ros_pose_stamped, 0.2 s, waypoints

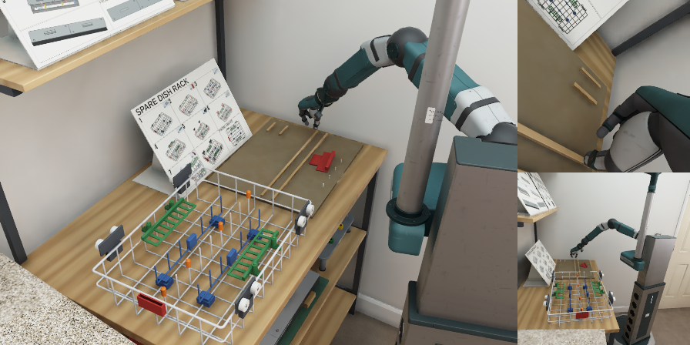R 616 467 65, 23 -11 -97, 53 85 2, 12, tips 15 28 125, 15 65 126, 6 44 74. Base. Camera -964 285 998, 79 18 -58, 23 -97 0
pose: {position: {x: 0.6163, y: 0.4666, z: 0.0651}, orientation: {x: 0.275, y: 0.953, z: -0.024, w: 0.125}}
gripper: {position: 0.0118}
thumb: {thumb_x: 0.0149, thumb_y: 0.0278, thumb_z: 0.1248}
index: {index_x: 0.0154, index_y: 0.0653, index_z: 0.1256}
middle: {middle_x: 0.0063, middle_y: 0.0438, middle_z: 0.0741}
base: {forward: 0.0000, left: 0.0000, turn_left: 0.000}

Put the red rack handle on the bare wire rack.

pose: {position: {x: 0.6163, y: 0.4666, z: 0.0671}, orientation: {x: 0.274, y: 0.953, z: -0.022, w: 0.125}}
gripper: {position: 0.0116}
thumb: {thumb_x: 0.0148, thumb_y: 0.0279, thumb_z: 0.1248}
index: {index_x: 0.0152, index_y: 0.0656, index_z: 0.1256}
middle: {middle_x: 0.0063, middle_y: 0.0439, middle_z: 0.0739}
base: {forward: -0.1620, left: 0.0129, turn_left: -0.162}
